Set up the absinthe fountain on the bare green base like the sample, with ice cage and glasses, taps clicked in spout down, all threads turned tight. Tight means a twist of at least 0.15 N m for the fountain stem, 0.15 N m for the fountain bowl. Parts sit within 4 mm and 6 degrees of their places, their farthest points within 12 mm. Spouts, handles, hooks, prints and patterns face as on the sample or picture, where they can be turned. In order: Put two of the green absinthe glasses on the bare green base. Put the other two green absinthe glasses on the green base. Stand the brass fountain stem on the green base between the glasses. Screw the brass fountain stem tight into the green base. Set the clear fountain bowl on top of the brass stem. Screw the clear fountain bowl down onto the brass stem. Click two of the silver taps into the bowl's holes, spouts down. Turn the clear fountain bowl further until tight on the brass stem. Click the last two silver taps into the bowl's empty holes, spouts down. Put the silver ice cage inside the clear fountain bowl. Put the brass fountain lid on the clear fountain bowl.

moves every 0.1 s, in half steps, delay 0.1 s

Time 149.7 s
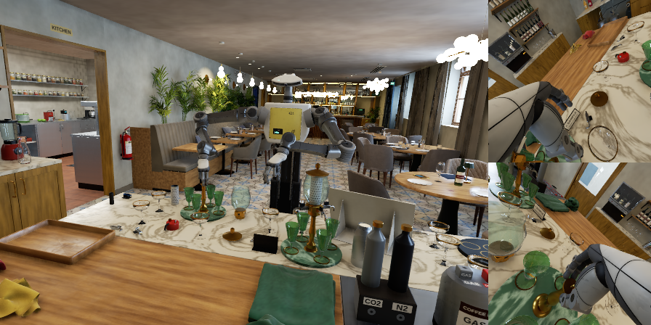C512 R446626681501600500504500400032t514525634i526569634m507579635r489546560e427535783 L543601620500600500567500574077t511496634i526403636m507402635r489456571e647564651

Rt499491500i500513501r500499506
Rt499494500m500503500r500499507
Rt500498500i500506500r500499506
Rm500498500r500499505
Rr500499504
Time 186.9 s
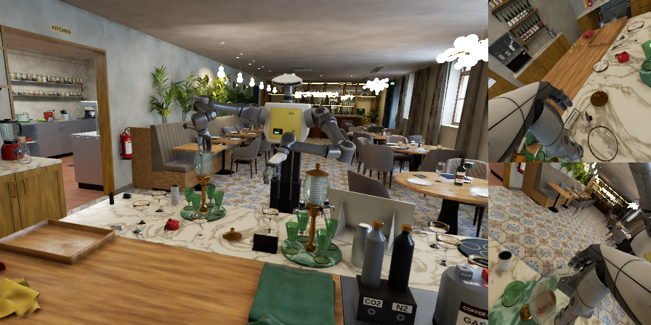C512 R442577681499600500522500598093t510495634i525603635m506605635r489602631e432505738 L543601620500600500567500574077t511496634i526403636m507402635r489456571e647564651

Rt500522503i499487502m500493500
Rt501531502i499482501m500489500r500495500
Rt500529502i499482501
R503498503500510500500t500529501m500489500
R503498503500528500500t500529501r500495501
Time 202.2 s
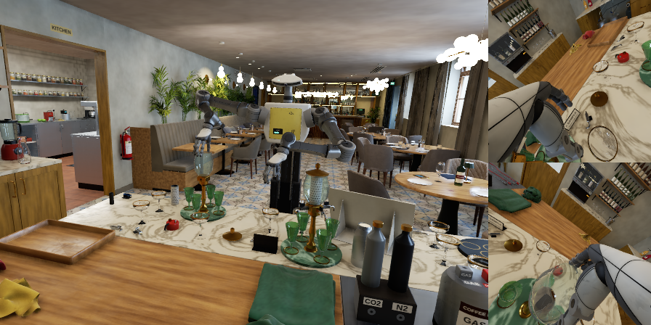C512 R445578681499600502471502404104t508486631i525612635m507617633r489617629e429496784 L543601620500600500567500574077t511496634i526403636m507402635r489456571e647564651

R500496504497424499500
R500496504497432499500
R501496504499436498500
R501496504500434500500
R501496504500430500500e493498455
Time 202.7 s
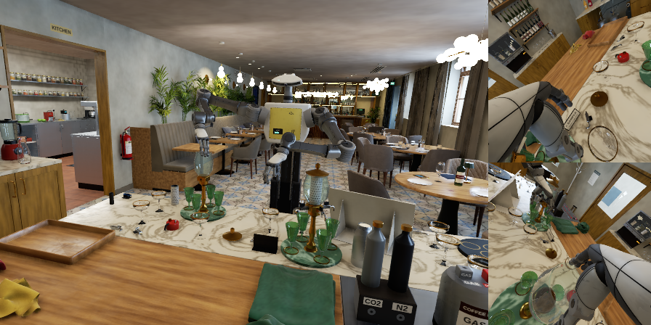C512 R444578682499600500533501406104t508486631i525612635m507617633r489617629e430493786 L543601620500600500567500574077t511496634i526403636m507402635r489456571e647564651

R503496503502426499500i500505498
R503494503503416501500i500505497
R501498504503402501500i500504498
R499498503502394499500e493528400
R499498503502392499500
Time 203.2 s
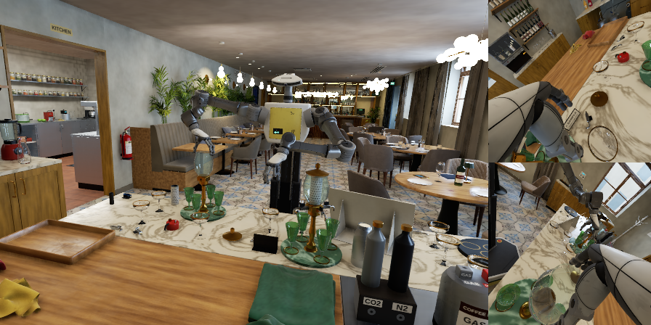C512 R444578682499600499593501464104t508486631i524613635m507617633r489617629e428496772 L543601620500600500567500574077t511496634i526403636m507402635r489456571e647564651

R498498501503392501500
R496498501505390502500e511524397
R496498501503392503500
R498498501503394503500
R500498500504400505500e518510431
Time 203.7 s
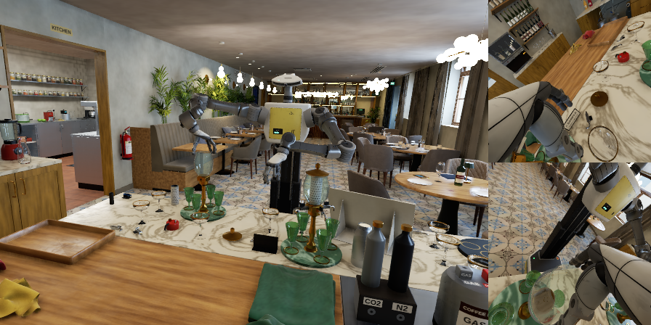C512 R443578682501600498580500560104t508486631i524612635m507617633r489617629e429502749 L543601620500600500567500574077t511496634i526403636m507402635r489456571e648564651

R499498498502408506500
R499496498501428504500
R500498500501450504500
R501498502501472504500
hold
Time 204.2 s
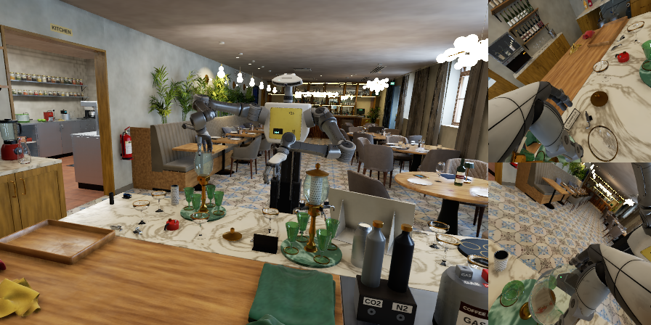C512 R442578681501600499525501597104t508486631i524612635m507617633r489617629e432503738 L543601620500600500567500574077t511496634i526403636m507402635r489456571e647564651

R503498501501498502500
hold
hold
hold
Rt500502502i500498501m500497502r500497502
Rt501504503i500496501m500495502r500495502
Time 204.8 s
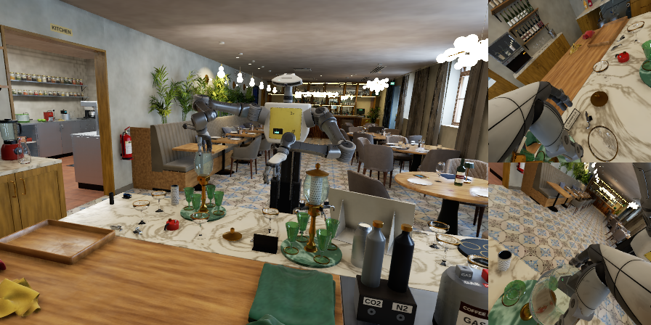C512 R442578681500600500522500597104t508486631i524612635m507617633r489617629e432504738 L543601620500600500567500574077t511496634i526403636m507402635r489456571e647564651

Rt501505502m500495501r500495502
Rt501506502i501497500m500494501r500495501
Rt501506501i501497499m500495500r500495500
Ri500497499m500494500r500495500
Rt500497499i500496500m500495500r500495500
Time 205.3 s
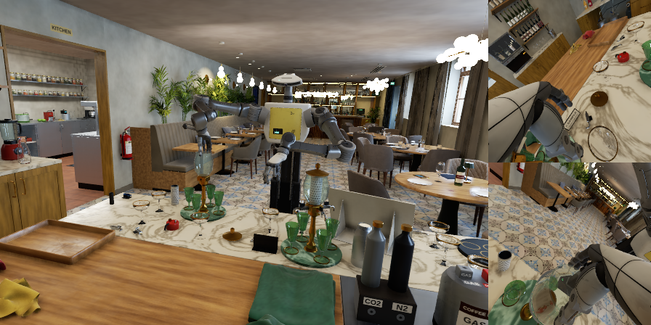C512 R442578681500600500522500597097t509494634i525605636m506608635r489609631e432504738 L543601620500600500567500574077t511496634i526403636m507402635r489456571e647564651

Ri500495500m500495500r500495500
Ri500494500m500500501r500495500
Rt500507501i500498500m500499500r500494500
Rt501519503i499493501m500496500
Rt501530503i499487502m500492500
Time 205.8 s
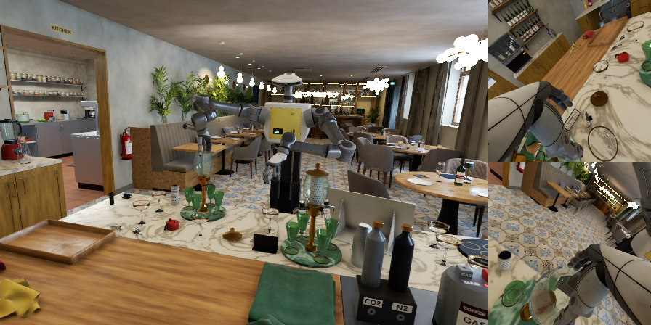C512 R442578682500600500523500597094t509493634i525602635m506606636r489601631e432504738 L543601620500600500567500574077t511496634i526403636m507402635r489456571e647564651

Rt501531502i499482501m500490500r500495500
Rt500530501i499481501m500489500r500494501
R503498503500506500500t500529501
R504498505500522500500t500529501
R504498505500542500500t500529501
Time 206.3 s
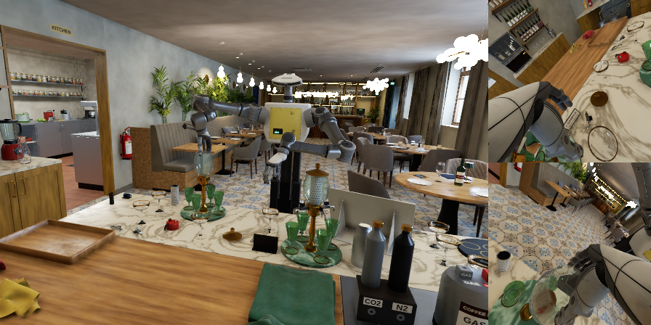C512 R442578681500600500526500596090t510497634i525601636m507605635r489601632e432504738 L543601620500600500567500574077t511496634i526403636m507402635r489456571e647564651

R504498505500564500500t500529501r500495500e497496514
R507498506498582501500t500530501
R507498506498596501500t500530501
R507498506498604501500t500530501e487490555
R508498503497606499500t499529501e488484569
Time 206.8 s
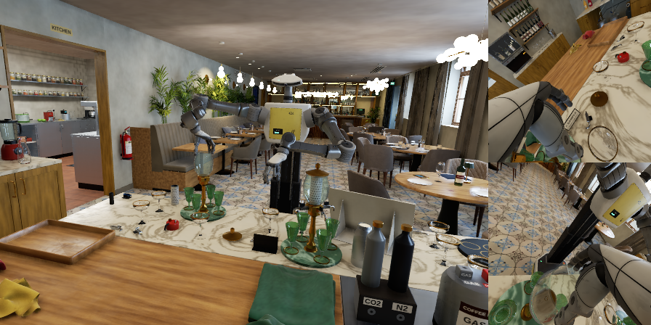C512 R443578682499600501584500554090t510496634i526601636m507605635r489601631e430503746 L543601620500600500567500574077t511496634i526403636m507402635r489456571e647564651

R508498503497606499500t499529501
R509498501498608501500t499529501
R509498501498608501500t499529501
R506498500498606501500t499529501e505472584
R506500498499600503500t499529501r500494500
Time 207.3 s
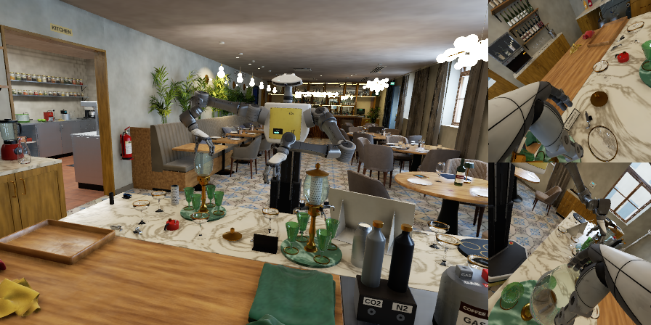C512 R444578683500600501590501457090t510496634i526601636m507605635r489601631e428497768 L543601620500600500567500574077t511496634i526403636m507402635r489456571e648564651

R504500499497588503500t499529501
R502500499497576503500t499529501
R502500499499570503500t499529501
R502500499499566503500t499529501
R502500499499564503500t499529501
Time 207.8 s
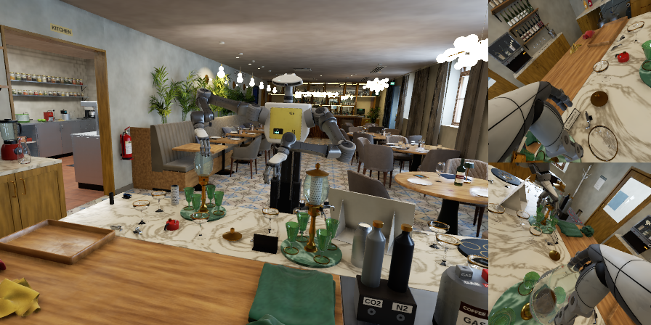C512 R445578682500600501534501406090t510496634i526601636m507605635r489601631e430493784 L543601620500600500567500574077t511496634i526403636m507402635r489456571e647564651

R504498499499566503500t499529501
R502500499499572503500t499529501
R501500497499580503500t499529501
R501498497501590502500t499529501
R499498496501600502500t499529501i498483501e487520428
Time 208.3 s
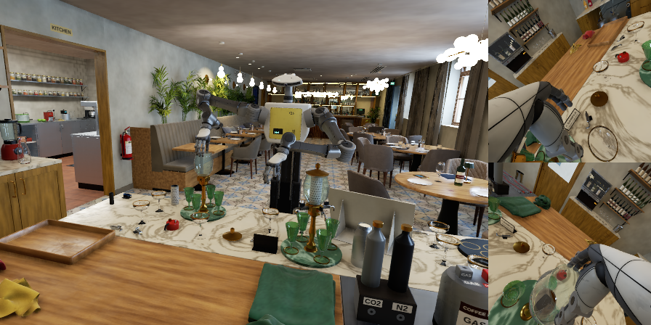C512 R445578680501600500465501406090t510496634i526601636m507605635r489601631e430495786 L543601620500600500567500574077t511496634i526403636m507402635r489456571e647564651

R499500496501606502500t499529501
R497498499501608502500t499529501
R498498501501602502500t499530501e499516393
R498498501501592502500t498530501
R499498503503576501500t498530501m500491500
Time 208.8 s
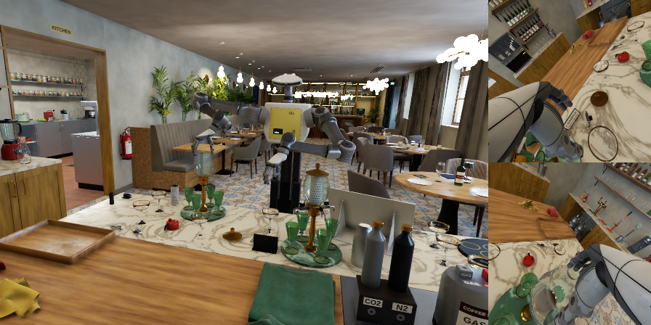C512 R444578679501600499405500468090t510496634i526601636m507604635r489601631e427500764 L543601620500600500567500574077t511496634i526403636m507402635r489456571e647564651

R501498502503556501500t498530501
R501498504503534501500t498530501
Rt498530501
Rt498530501
R503498503500500500500t498530501
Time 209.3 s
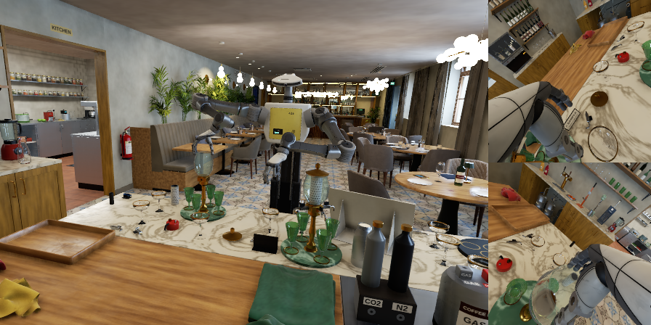C512 R443578679500600500401500513090t510496634i525600636m507604636r489600631e428502752 L543601620500600500567500574077t511496634i526403636m507402635r489456571e647564651

Rt498530501
Rt498530501r500494501
Rt499515501i499492500m500495500r500497500
Rt500501500i500500501m500499500r500500499
Rt500499500i500501500m500501500r500501500
Rm500501500r500501500
Rt500500501i500501500m500501500r500501500
Rt500500501m500501500r500501500
Rt499496499i500505500m500506500r500505500
Rt499492497i500511498m500509499r500511500
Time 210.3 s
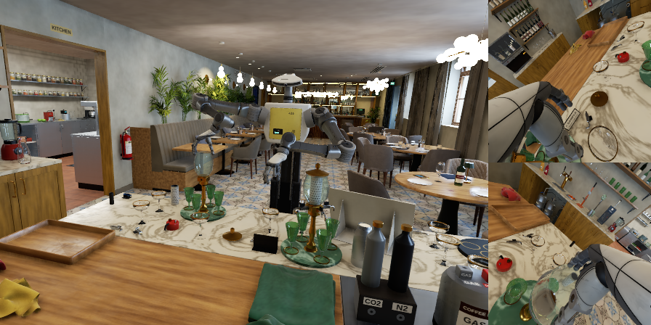C512 R443578679500600500401500513097t509492634i526603636m507606635r489603631e428502752 L543601620500600500567500574077t511496634i526403636m507402635r489456571e647564651

Rt499488494i499513496m500510497r500515498
Rt499493496
Rt500499499
hold
hold
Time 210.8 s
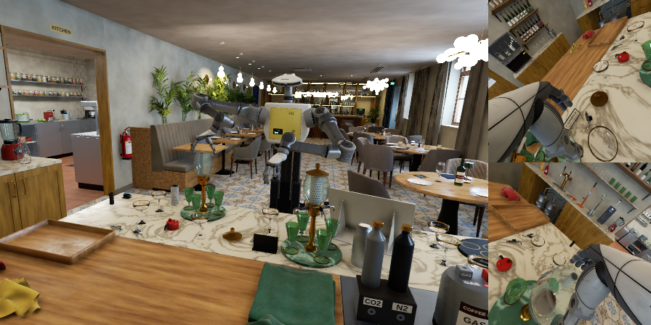C512 R443578679500600500401500513104t508483629i525617632m507617633r489618629e428502752 L543601620500600500567500574077t511496634i526403636m507402635r489456571e647564651

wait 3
R503498501
hold
R503498501
hold
hold
R503482501 L515496500t501497500i500503500m499504500
R504462499500498500500 L532494498t501493500i500506500m499507500
R509444479500486500500 L551492497t502490500i500510500m500510500
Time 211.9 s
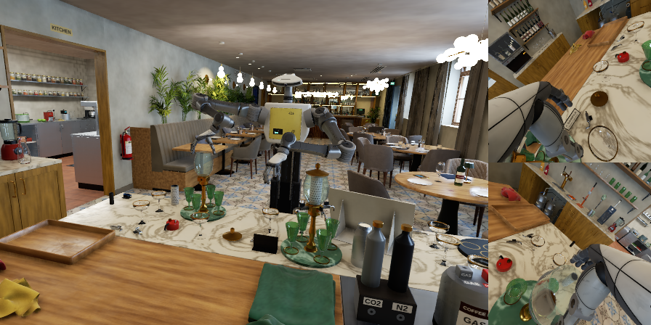C512 R443577679500600500401500513104t508485630i525617632m507617633r489618629e429501752 L543601619500600500567500574076t511495634i526403636m507403635r489456571e648564651

R517436457500470500500 L566490498t500499500i499500500m500502500
R522444436500452500500 L580488495t500495500i499502500m500502500r500500499
R524458424500442500500e508490476 L588486494t500499500i500501500m500501500r499500500
R521474421500438500500e506496476 L590486493t501496500i500504500m500505500r500500501
R520486425498436501500e503502481 L588486494t501496500i500505500m500505500r500500501
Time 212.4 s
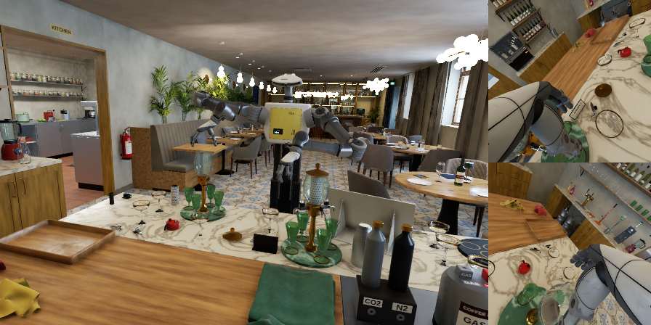C512 R447563666500600500402501480104t508485630i525617632m507617633r489618629e430497749 L562598618500600500567500574061t512487634i525410636m507410635r489456571e666561654

R520506430498436501500 L588486494t500498500i500501500m500501500
R519522433498436501500 L588486495t500492500i500504500m500502500r500500498
R518540437497436499500 L588486494t500499500i500502500r500500499
R516554442497436499500 L585486492500500500500t500496500i500503500m500503500e570456531
R514562447497442499500 L580488495t500502500i500501500m500501500r500500501
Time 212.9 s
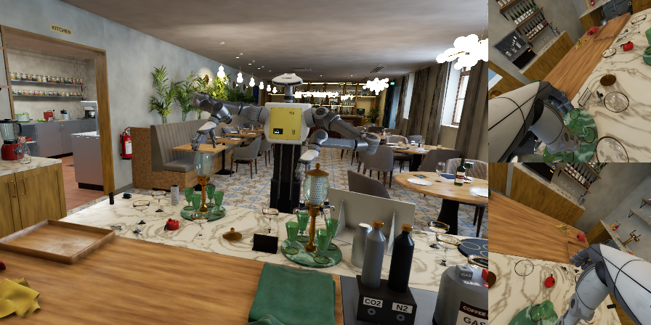C512 R451566646500600502431501428104t508485630i525617632m507617633r489618629e430500745 L585595615500600500567500574050t513481634i525415636m507414635r489456571e687553662

R513566452497448499500e502536473 L571488496
R510556464497464499500e503528475 L552490497i500499500
R506540478497478499500e505522479 L536494499
R503522492 L518498502
R502506499
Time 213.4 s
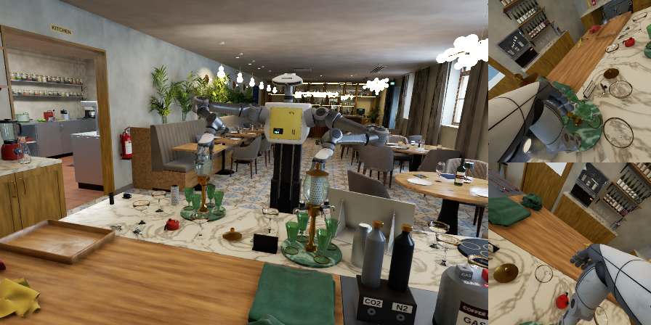C512 R454581634500600501466501406104t508485630i525617632m507617633r489618629e431508739 L602592614500600500567500574051t513483634i525415636m507416635r489456571e701543670

R501498504498500501500 L501496502
hold
hold
R501500502
hold
R499500503
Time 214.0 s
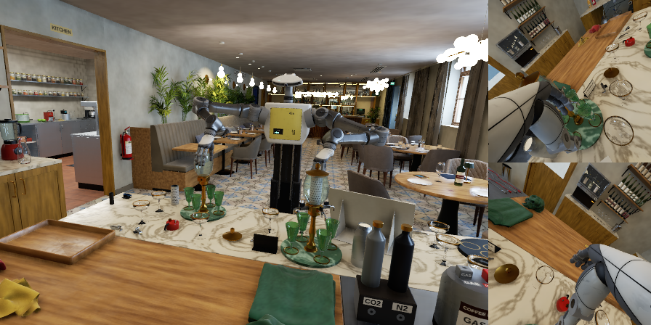C512 R454582634500600500467500406104t508485630i525617632m507617633r489618629e431509739 L603592614500600500567500574051t513483634i525415636m507416635r489456571e701543670

R499500503
R499500503
hold
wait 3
Rt500501501i500499501r499492501
Rt500503502i501497502m500498502r498464498
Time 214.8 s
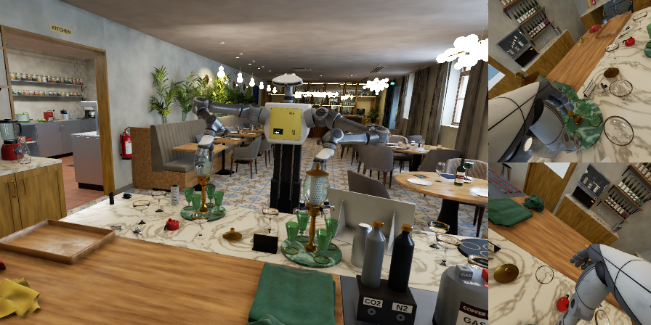C512 R454583633500600500467500406104t508485630i525617632m507617633r489618629e431509739 L603592614500600500567500574051t513483634i525415636m507416635r489456571e701543670

Rt501504502i501496502m500496502r499433473
Rt501505502i501496502m500496502r501436448
Rr501463450
Rr501490470
hold
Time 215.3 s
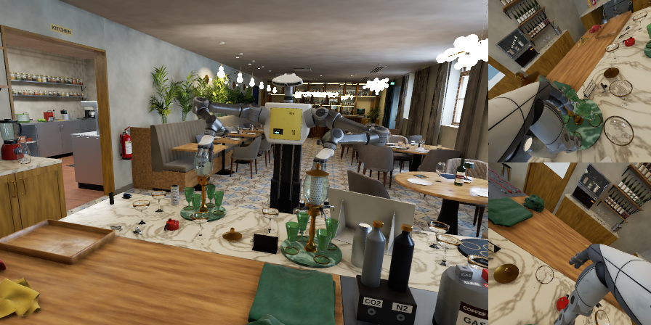C512 R454583634500600500467500406104t509490633i526613635m507613635r488544580e431509739 L603592614500600500567500574051t513483634i525415636m507416635r489456571e701543670

Rr501500494
B500498500
B500493500
B500485500
B501476500
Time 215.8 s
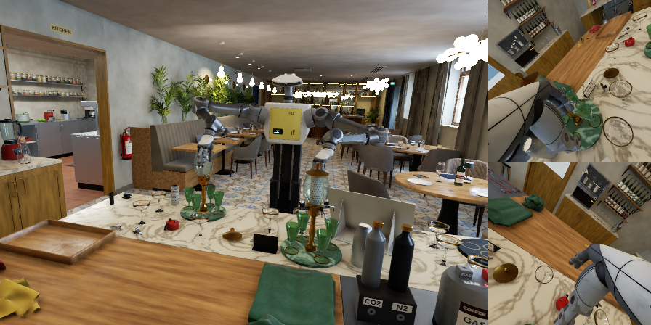C512 R453582634499600500467500406104t509490633i526613635m507613635r490543571e430509739 L602592614500600500567500574051t513483634i525415636m507416635r489456571e700543671

B501468500
B501461500
B500455500
B501450500
B501445500
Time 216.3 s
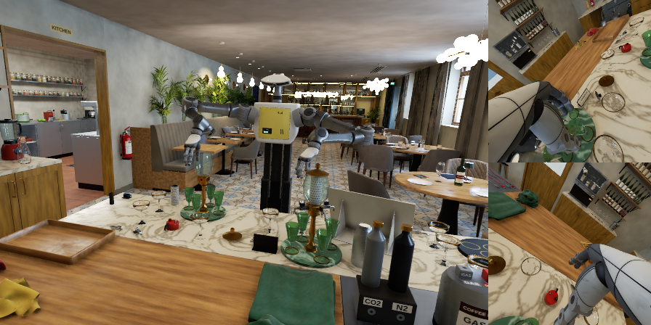C512 R432583640500600500467500406104t509490633i526613635m507613635r490543571e412509745 L581592620500600500567500574051t513483634i525415636m507416635r489456571e682543675

B501440499
B501436499
B501434500
B501432500
B501431500
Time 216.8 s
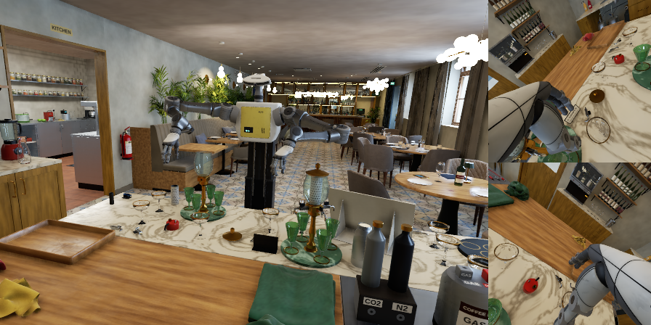C512 R399583649500600500467500406104t509490633i526613635m507613635r490543571e380509754 L548592629500600500567500574051t513483634i525415636m507416635r489456571e650543685

B501432500
B501434500
B501436499
B501440499
B501444500
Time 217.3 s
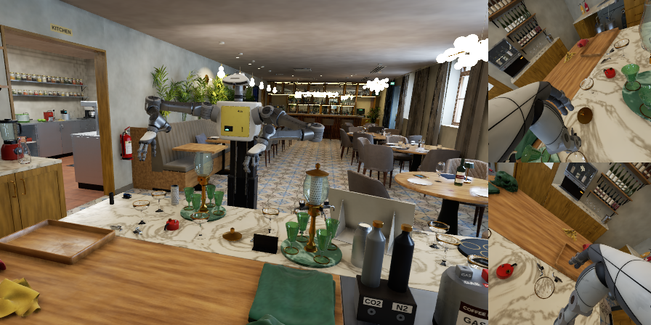C512 R364583660500600500466500406104t509490633i526613635m507613635r490543571e344509764 L513592640500600500567500574051t513483634i525415636m507416635r489456571e615543695

B501449500
B501455500
B501461500
B500468500
B500476500
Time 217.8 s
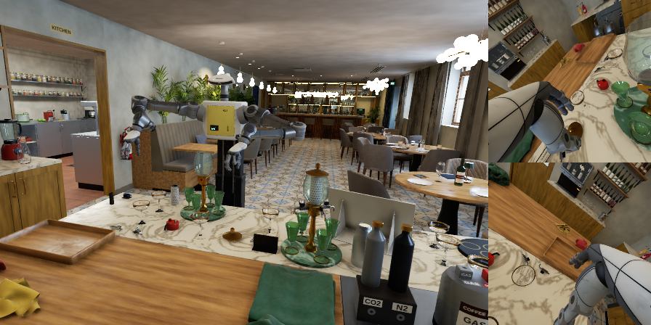C512 R339583667500600500466500406104t509490633i526613635m507613635r490543571e319509772 L488592647500600500567500574051t513483634i525415636m507416635r489456571e589543703

B500484500
B500492500
hold
hold
hold
